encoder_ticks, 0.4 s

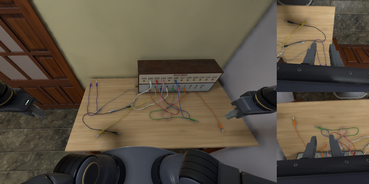R joints -56 -42 -35 113 -44 103 13, 240 -372 374, 12 1 -99, -7 100 0, 28. L joints -6 -26 -19 109 -26 86 -16, 240 388 385, 10 -1 -99, 4 100 0, 29. Torso joints 587. Base. Head 0 52. Camera 45 -1 774, 61 0 -79, 0 -100 0
1409,1571,1654,3331,1545,3224,2200,28,1981,1753,1834,3285,1755,3024,1867,29,587,0,0,2048,2049,2641

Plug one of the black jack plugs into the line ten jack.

1419,1686,1741,3499,1621,3028,2558,28,1981,1753,1834,3285,1754,3024,1867,29,586,0,0,2048,2049,2640
